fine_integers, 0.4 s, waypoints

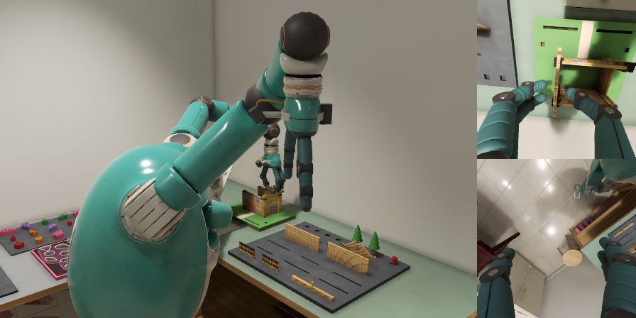R 307 -437 525, 0 0 -100, 0 100 0, 126, tips 0 -75 146, 12 74 147, -12 74 147. L 350 642 129, 4 -4 -100, -65 76 -6, 29, tips 0 24 146, 12 -23 146, -12 -23 146. Base. Camera 200 -1184 789, 1 96 -28, 100 -1 0
30674,-43661,52499,11,31382,14,12610,0,-7489,14559,1151,7362,14674,-1151,7362,14674,35021,64202,12875,-10776,29294,-844,2939,0,2368,14569,1151,-2257,14643,-1152,-2305,14617,0,0,0

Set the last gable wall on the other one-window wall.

30675,-43664,52494,11,31383,14,12610,0,-7487,14559,1152,7360,14675,-1151,7360,14675,35167,63931,15203,-10713,29316,-846,2980,0,2352,14490,1152,-2280,14638,-1151,-2327,14611,8,-1,-2
